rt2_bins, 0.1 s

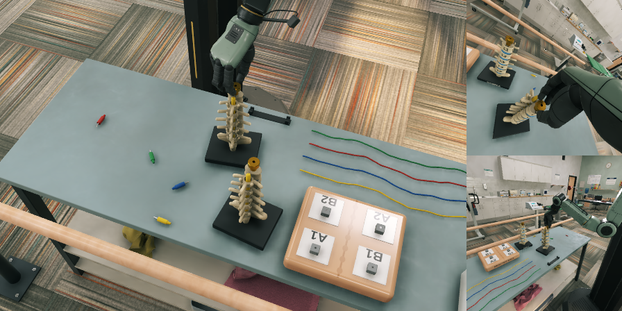R 335 -432 267, -1 1 -100, -6 -100 -1, 23, tips 16 34 148, 31 76 150, 8 75 149, -14 52 68. Base. Camera 867 -1078 1097, -38 46 -81, 77 64 1

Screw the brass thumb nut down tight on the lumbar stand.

0 128 128 128 128 128 155 181 129 128 128 128 128 128 128 129 128 128 127 131 128 128 128
